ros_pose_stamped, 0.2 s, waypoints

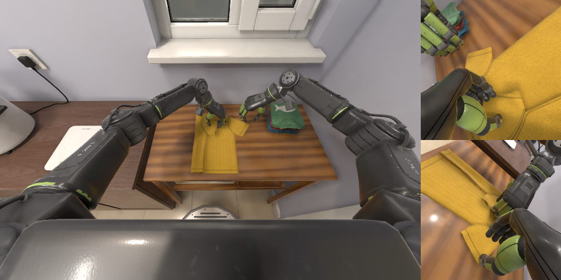R 537 -185 81, 0 0 -100, 3 100 0, 31, tips 15 24 124, 21 70 125, 4 70 126, -12 71 122, -28 73 110. L 546 -20 27, 0 17 -99, 2 99 17, 31, tips 15 -24 124, 21 -70 125, 4 -70 125, -12 -71 122, -28 -73 110. Base. Head 0 57. Camera 94 -2 595, 54 0 -84, 0 -100 0
right_pose: {position: {x: 0.5367, y: -0.1855, z: 0.0809}, orientation: {x: 0.014, y: 1.000, z: -0.002, w: 0.001}}
right_gripper: {position: 0.0311}
right_thumb: {thumb_x: 0.0149, thumb_y: 0.0238, thumb_z: 0.1245}
right_index: {index_x: 0.0211, index_y: 0.0698, index_z: 0.1250}
right_middle: {middle_x: 0.0042, middle_y: 0.0700, middle_z: 0.1256}
right_ring: {ring_x: -0.0123, ring_y: 0.0706, ring_z: 0.1219}
right_little: {little_x: -0.0277, little_y: 0.0728, little_z: 0.1096}
left_pose: {position: {x: 0.5463, y: -0.0195, z: 0.0269}, orientation: {x: 0.012, y: 0.996, z: 0.085, w: 0.001}}
left_gripper: {position: 0.0308}
left_thumb: {thumb_x: 0.0150, thumb_y: -0.0241, thumb_z: 0.1243}
left_index: {index_x: 0.0210, index_y: -0.0696, index_z: 0.1254}
left_middle: {middle_x: 0.0040, middle_y: -0.0701, middle_z: 0.1250}
left_ring: {ring_x: -0.0123, ring_y: -0.0706, ring_z: 0.1217}
left_little: {little_x: -0.0280, little_y: -0.0727, little_z: 0.1096}
base: {forward: 0.0000, left: 0.0000, turn_left: 0.000}
head: {pan: 0.001, tilt: 1.002}

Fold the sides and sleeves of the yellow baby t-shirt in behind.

right_pose: {position: {x: 0.5367, y: -0.1855, z: 0.0807}, orientation: {x: 0.014, y: 1.000, z: -0.004, w: 0.005}}
right_gripper: {position: 0.0315}
right_thumb: {thumb_x: 0.0152, thumb_y: 0.0238, thumb_z: 0.1244}
right_index: {index_x: 0.0211, index_y: 0.0699, index_z: 0.1249}
right_middle: {middle_x: 0.0042, middle_y: 0.0702, middle_z: 0.1257}
right_ring: {ring_x: -0.0123, ring_y: 0.0712, ring_z: 0.1219}
right_little: {little_x: -0.0275, little_y: 0.0740, little_z: 0.1096}
left_pose: {position: {x: 0.5443, y: -0.0305, z: 0.0354}, orientation: {x: 0.011, y: 0.997, z: 0.076, w: 0.001}}
left_gripper: {position: 0.0315}
left_thumb: {thumb_x: 0.0151, thumb_y: -0.0237, thumb_z: 0.1243}
left_index: {index_x: 0.0210, index_y: -0.0709, index_z: 0.1256}
left_middle: {middle_x: 0.0040, middle_y: -0.0702, middle_z: 0.1251}
left_ring: {ring_x: -0.0124, ring_y: -0.0713, ring_z: 0.1218}
left_little: {little_x: -0.0279, little_y: -0.0733, little_z: 0.1096}
base: {forward: 0.0000, left: -0.0003, turn_left: 0.000}
head: {pan: 0.007, tilt: 1.000}
